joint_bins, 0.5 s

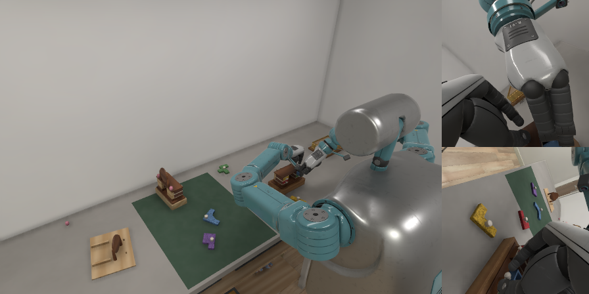R joints 90 72 -91 121 95 -42 -54, 465 -220 85, 39 0 -92, -1 100 -1, 7, tips 17 31 124, 16 63 125, 6 44 72. L joints 85 -2 -84 71 83 -31 -12, 509 -225 110, 8 -38 -92, -18 90 -39, 1, tips 15 -35 124, 16 -59 126, 6 -43 74. Torso joints 236. Base. Camera -161 697 844, 69 -51 -51, -59 -81 1

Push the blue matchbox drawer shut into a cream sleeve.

128 119 131 113 135 125 120 0 128 128 128 128 128 128 128 128 125 128 128 128 128 128 128 128 23 128 128 128 128 128 128 128 128 128 128 128 128 128
